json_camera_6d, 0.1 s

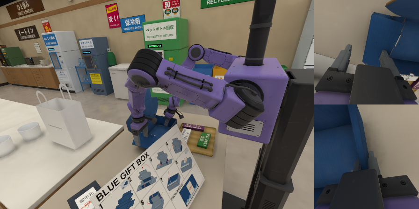R 74 147 1108, -21 80 56, 46 -42 78, 13. L -85 195 818, 9 90 42, 46 -41 79, 72. Base. Camera 637, -9 -90 -43
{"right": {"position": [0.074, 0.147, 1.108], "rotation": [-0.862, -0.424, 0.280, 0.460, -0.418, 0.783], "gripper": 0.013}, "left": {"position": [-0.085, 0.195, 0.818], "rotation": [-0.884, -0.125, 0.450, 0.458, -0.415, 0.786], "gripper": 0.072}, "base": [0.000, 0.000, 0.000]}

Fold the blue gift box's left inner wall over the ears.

{"right": {"position": [0.073, 0.155, 1.111], "rotation": [-0.862, -0.427, 0.273, 0.455, -0.417, 0.787], "gripper": 0.009}, "left": {"position": [-0.067, 0.180, 0.854], "rotation": [-0.884, -0.125, 0.450, 0.459, -0.418, 0.784], "gripper": 0.072}, "base": [0.000, 0.000, 0.000]}
